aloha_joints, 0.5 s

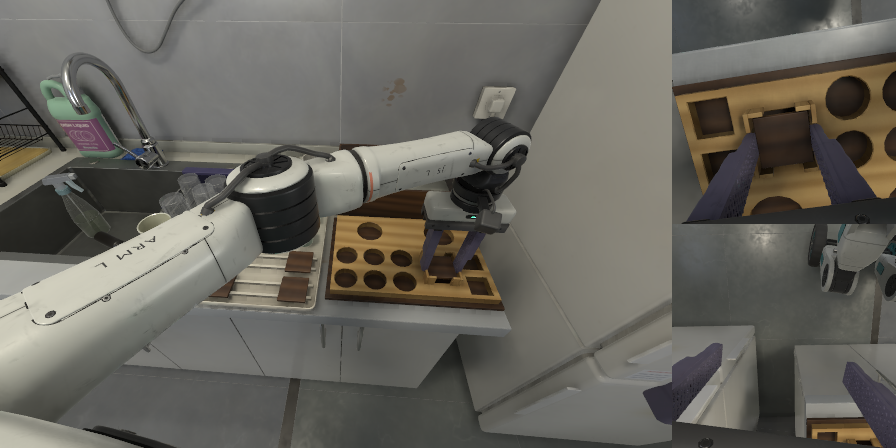R joints 6 110 19 135 121 -93 48, 270 -320 1000, 0 0 -100, 0 100 0, 128. L joints 85 -17 -83 41 -99 92 -113, 514 -114 847, 0 0 -100, -16 99 0, 55. Torso joints 297. Base. Camera 150 19 1270, 70 17 -69, 23 -97 0
[1.488, -0.304, -1.456, 0.714, -1.725, 1.604, -1.971, 0.43, 0.105, 1.911, 0.334, 2.355, 2.120, -1.623, 0.841, 1.00, 0.297, 0.000, 0.000, 0.000]

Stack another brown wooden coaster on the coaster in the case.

[1.466, -0.302, -1.471, 0.715, -1.735, 1.581, -1.970, 0.51, 0.103, 1.912, 0.334, 2.354, 2.120, -1.622, 0.840, 1.00, 0.297, 0.000, 0.000, 0.000]
